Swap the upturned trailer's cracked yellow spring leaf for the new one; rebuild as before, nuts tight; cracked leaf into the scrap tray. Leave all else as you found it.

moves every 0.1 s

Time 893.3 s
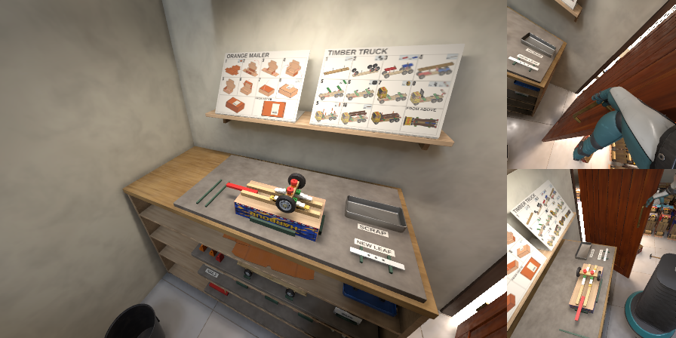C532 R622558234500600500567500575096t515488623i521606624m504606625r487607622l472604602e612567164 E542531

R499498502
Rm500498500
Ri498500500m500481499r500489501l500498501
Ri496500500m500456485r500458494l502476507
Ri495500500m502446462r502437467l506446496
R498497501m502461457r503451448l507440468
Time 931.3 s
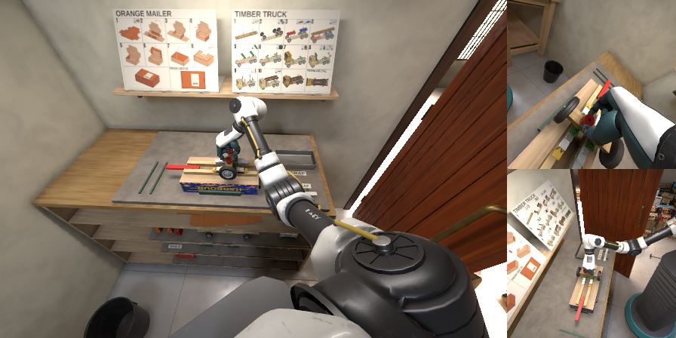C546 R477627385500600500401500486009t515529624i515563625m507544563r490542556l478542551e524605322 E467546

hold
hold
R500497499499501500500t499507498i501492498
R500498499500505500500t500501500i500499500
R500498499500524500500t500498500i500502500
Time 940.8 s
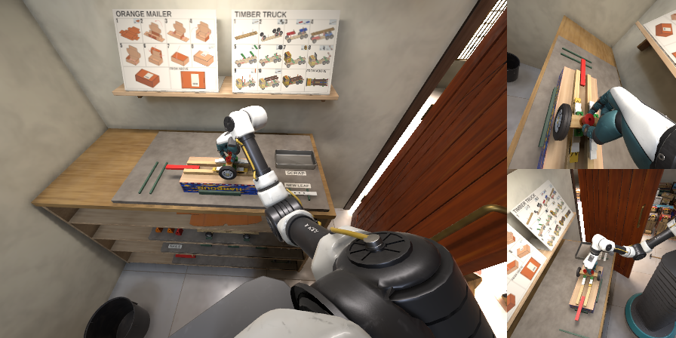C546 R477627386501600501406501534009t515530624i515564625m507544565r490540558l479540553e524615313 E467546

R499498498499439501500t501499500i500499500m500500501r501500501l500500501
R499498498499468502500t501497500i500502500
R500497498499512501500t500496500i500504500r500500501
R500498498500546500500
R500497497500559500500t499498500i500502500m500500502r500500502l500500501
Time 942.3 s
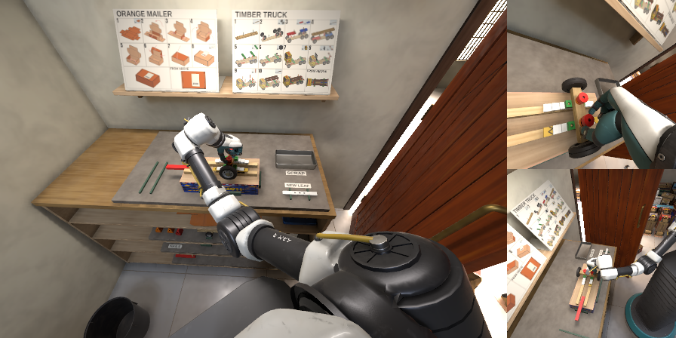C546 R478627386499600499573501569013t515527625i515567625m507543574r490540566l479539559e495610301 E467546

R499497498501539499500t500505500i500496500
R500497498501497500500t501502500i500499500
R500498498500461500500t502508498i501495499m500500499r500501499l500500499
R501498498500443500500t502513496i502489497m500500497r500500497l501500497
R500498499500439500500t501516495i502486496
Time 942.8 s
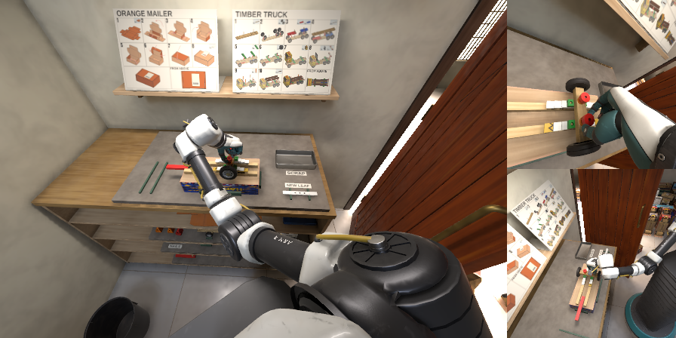C546 R478627386500600499548501588009t517530624i516564625m507543572r490540564l479539558e496612300 E467546

R500498500500438500500t500514496m500500497r500500497l501501497
R499498500501439500500t499515496i502485496m500500497r500500497
R499498499501439500500m500500497r500500497l500500498
R499498499501439500500i502486495m500500497r500500497l500500498
R499498499500440501500
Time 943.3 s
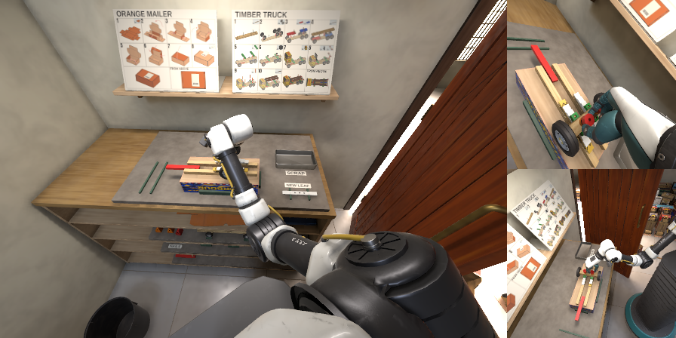C546 R478627386501600500458500591009t516530624i516563625m507544568r490540560l479540555e512620302 E467546

R499498498499440501500m500500497r500501497l500501498
R499498498499440501500
R499498498499439501500m500500497l500501498
R499497498499438501500m500501498r499501499
R499497498500446501500
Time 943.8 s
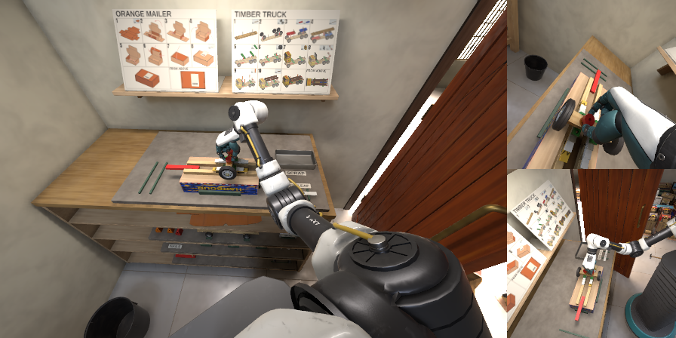C546 R477627386501600500400501501009t516530624i515564625m507544563r490541557l478541552e525610318 E467546

R499497498500466501500
Rr500501499l500501499
hold
Rt500515495i502487496r500502499
Rt499509497i501492498m500501499
Rt500504499i501496499r499500500
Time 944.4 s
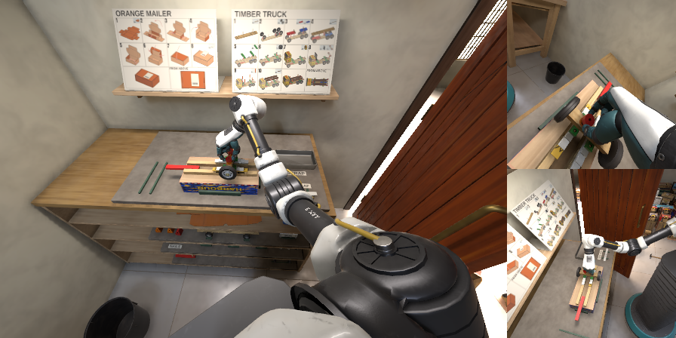C546 R477626385500600500402500482009t515530624i515564625m507545563r490543556l478542551e523604322 E467546

R499498498500502500500t500499500i500501500m500499500r500499500
R500498498500518500500t500498500i500502500m500499501
R500498499500539500500t500497500i500504500
R500498498500555500500
R500498498500559500500
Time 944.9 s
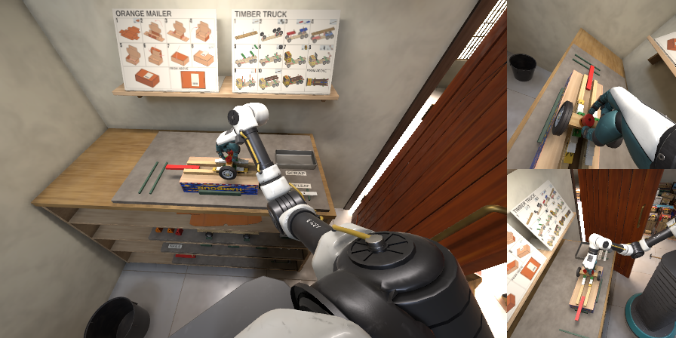C546 R477626385500600500406500535015t515526624i515568625m507544563r490542556l478542551e526613316 E467546

R500498499500559500500t500498500m500499504r500500503l501498502
R500499500500559500500m500500506r500499504l500499502
R500499499501559499500t500499500m499500506r500498507l501498505
R500499499501560499500m499500506l500499504
R500499498500561499500i499501500m500500505r500500504
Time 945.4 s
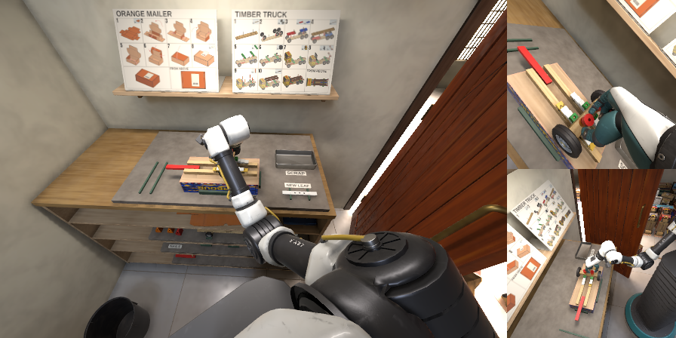C546 R478626386499600500480500598017t515524624i516569625m506543572r490540563l478540556e510620301 E467546

R500498498500561499500m500500503r500500502l500500502
R500498498500561498500m500500502r500500502
R500498498500561498500t500502500r500500502l501499503
R499498499500561499500t500505500i500496500
R499498499500560499500t500505500
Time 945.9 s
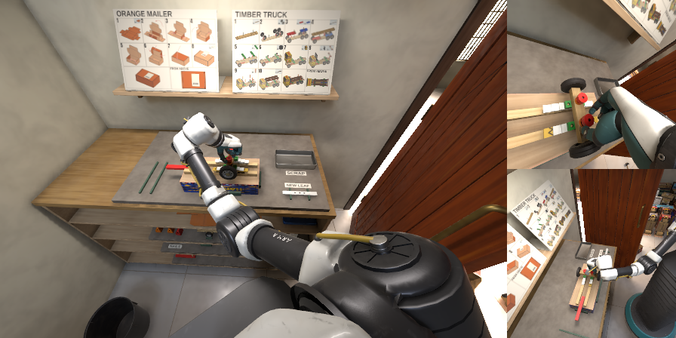C546 R478627386499600500574500567013t515527625i515568625m506543574r490540566l479539559e494610301 E467546

R500498498500533499500t500505500i500496500
R501497498500490499500t501500500i500496500
R501498498499456500500t501504499
R501498498500442500500t501511497i501492498m500500498r500500498l500501498
R500498499500439500500t501516495i502487496m500500497r500500497l501500497
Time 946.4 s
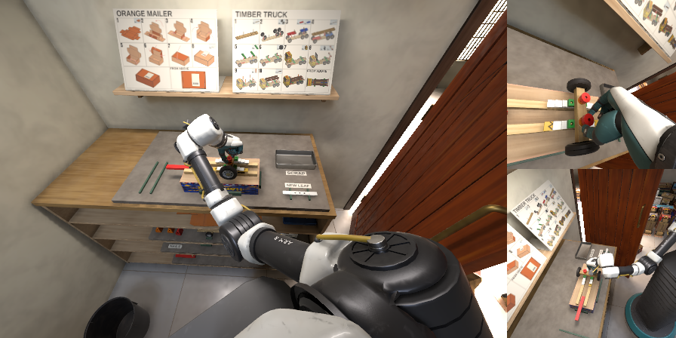C546 R478626386500600499544501590009t516529624i515564625m506543573r490540565l479539558e496613300 E467546

R499498499501439500500t500516495i502487495m500500497r500500497l501500497
R499498500501439500500i502486495m500500497r500500497l501500497
R499498500500438501500t499515496m500500497r500500497
R499498499500439501500m500500497r500500497l500500498
R498498499500440501500m500500497r500500497l500500498
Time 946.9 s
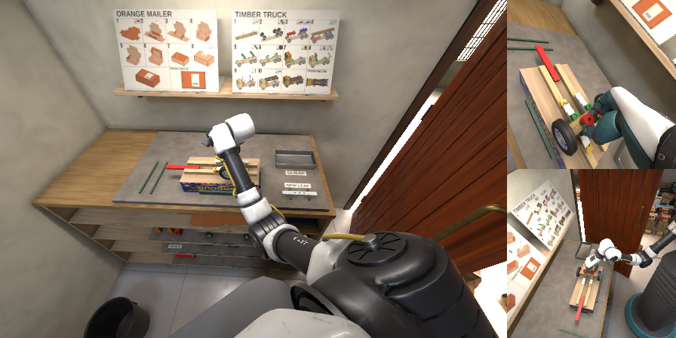C546 R478626386501600500446500584008t516530624i515564625m507544568r490540560l479539554e514620303 E467546

R498498498500441501500
R498498498499440500500m500500497r500501497l500501498
R499498498499439501500t500508498i501492498m500500499r500500499l500500499
R499498498499439501500t500501500i500499500m500500501r500500501l500500501
R499497497500460501500t501498500i500502500
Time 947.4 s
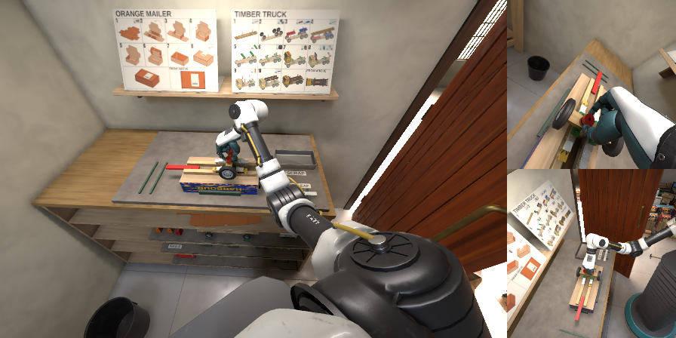C546 R477626386501600500400501499010t515529624i515565625m507544566r491540559l479539553e525609319 E467546

R499497498500503501500t500497500i500503500
R500498498500540500500t500498500
R500498498500557500500i500501500
R500498498501560500500
R500498499501560500500t500498500m500500501r500500501
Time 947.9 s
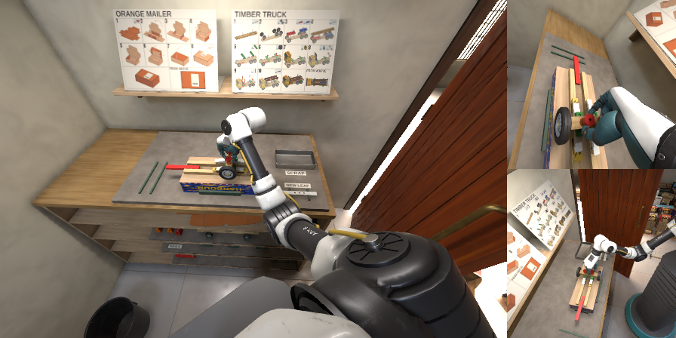C546 R477626386500600500423500564014t515526624i515567625m507544567r490540559l479539554e523617311 E467546

R500499500501560500500
R500498500500560500500m500500502r500500502l500500501
R500498499500561499500i500501500m500500502l500500502
R500498499500562499500m500499503r500500502
R500498498501562498500i500501500m500499503r500500502l500500502
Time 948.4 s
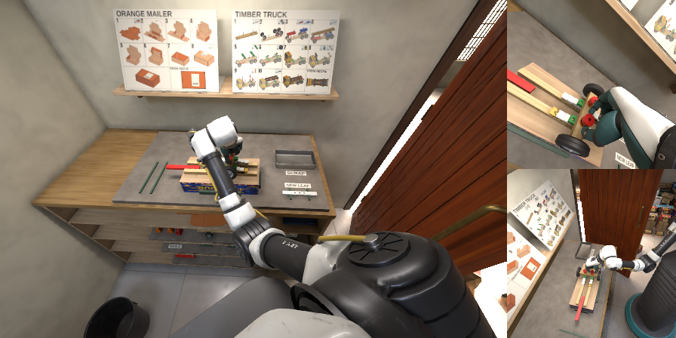C546 R478627386499600499515501599016t515525624i515568625m507543570r491540562l479539556e504618299 E467546

R500498498500562498500m500500502
R500497499500561498500t500506500i500497501m499501503r499500504l500500504
R500497499500560499500
R500497498501546499500t500505500i500495500r500500502
R500497499501506499500t500502499i500497499
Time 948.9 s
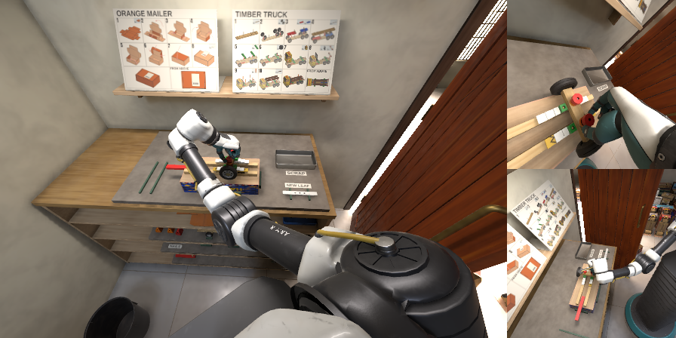C546 R478627386500600500585501552011t514528625i515566626m506543574r490540566l478539560e492604305 E467546

R500497499500467500500t502508498i501493498m500500499r500500498l501500499
R501497498500445500500t503514496i502488496m500500497r500500497l501500497
R501497498501439500500t502516495i502486495r500500497
R500497499501438500500t500516495m500500497r500500497l501500497
R499497500501439500500t498515496i502486496m500500497r500500497
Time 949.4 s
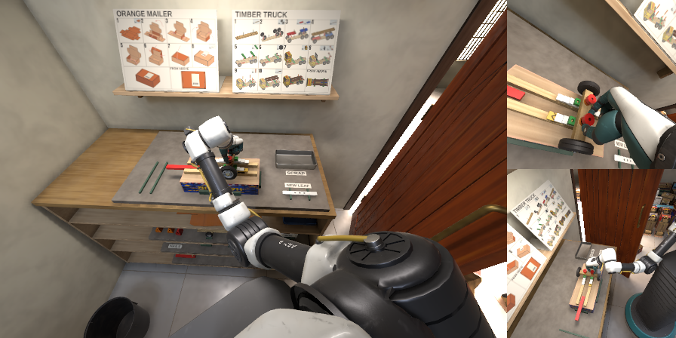C546 R478627386500600499512501599008t517530624i516564625m506544570r490540562l479539556e500617298 E467546

R499496500501439500500m500500497r500500497l500500498
R499496499500439501500m500500497r500500497l500500498
R499496499500440501500
R499496499500441501500m500500497r500501497l500501498
R499496498500440501500
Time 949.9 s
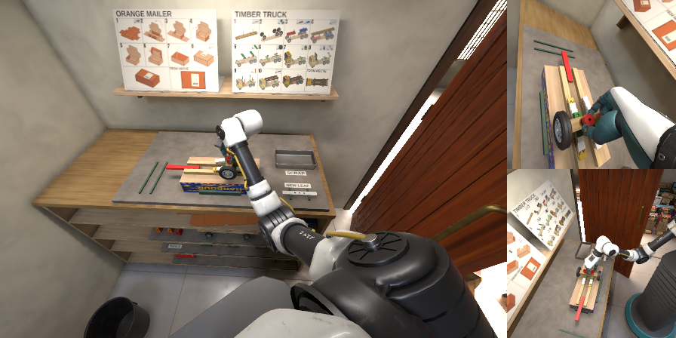C546 R478626386501600500422501563009t516530624i516564625m506544565r490540558l479540553e520619307 E467546

R499496498500439501500m500500497l500501498
R499496498499439501500
R499496498499443501500t500515495m500501498r499501499l500501499
R499495498499462501500
R499496498500483501500
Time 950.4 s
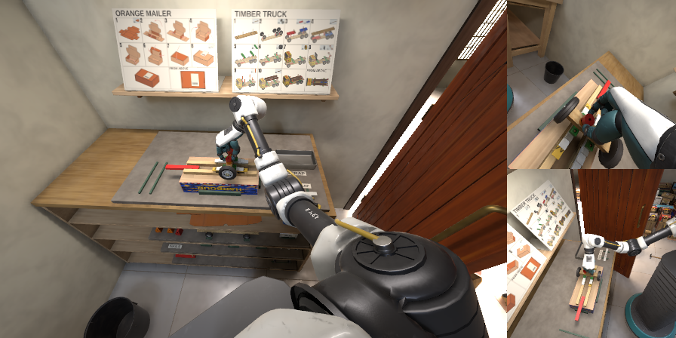C546 R477626385500600500401500483009t515530624i516564625m506545562r490542556l478542551e524605322 E467546

Rr500502499
hold
R500496498
hold
R500495498
R500493498
